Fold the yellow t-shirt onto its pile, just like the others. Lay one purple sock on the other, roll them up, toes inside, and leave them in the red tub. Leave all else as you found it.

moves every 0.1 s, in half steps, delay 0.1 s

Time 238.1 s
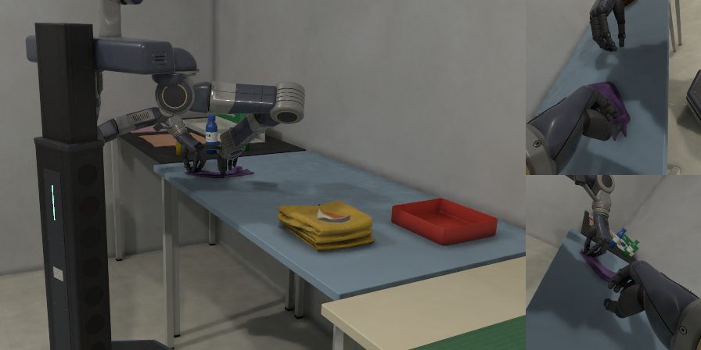C515 R467630748493591542486458589020t515530625i521564625m504565625r487565622l472567609e517557650 L437639789504600499409504540004t515467625i521448626m504446625r487445622l472444609e347607766

Lt500492499m500505500r500505500l500505500
Lt500497499i500501500m500505500r500505500l501505500
Lt502485495i499507497m500503498r500504500
Lt503472489i498515494m501507496
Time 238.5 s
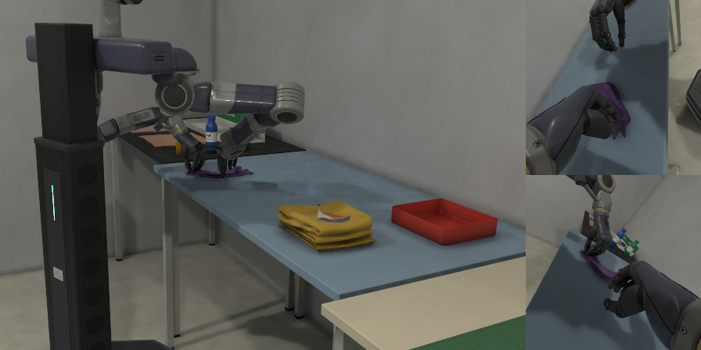C515 R467630748493591542486458589020t515530625i521564625m504565625r487565622l472567609e517557650 L437639789503600499409503540001t515466625i521449626m504450626r487451622l472450609e348606767

Lt505463483i498519491m501509495l500501500
Lm501509495
Lt505464483
L499498498501500502500i499520491
L501492498502500506500
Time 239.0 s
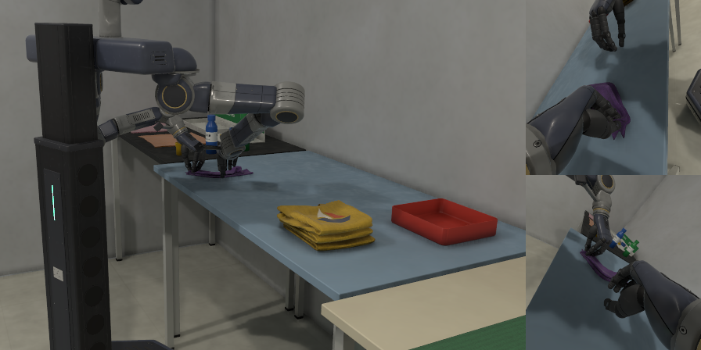C515 R467630748493591542486458589020t515530625i521564625m504565625r487565622l472567609e517557650 L437639789503600499409503540000t514464625i520450626m503450625r487453622l472451609e348607766

L503488497504500507500
L503484497505500509500
R499498498 L505482496506500513500
L509482495506500515500
